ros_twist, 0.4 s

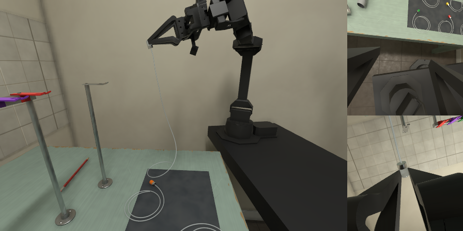R 466 -173 399, 96 -3 -28, 4 100 1, 11. L 228 498 297, 49 -23 -84, -33 -94 6, 66. Camera 454 237 347, -8 -94 -32, -100 9 -1

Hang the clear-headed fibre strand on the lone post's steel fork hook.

right_twist: {linear: {x: 0.157, y: 0.056, z: -0.052}, angular: {x: -0.04, y: -0.46, z: -0.30}}
right_gripper: {position: 0.001}
left_twist: {linear: {x: 0.000, y: 0.000, z: 0.000}, angular: {x: 0.00, y: 0.00, z: 0.00}}
left_gripper: {position: 0.066}
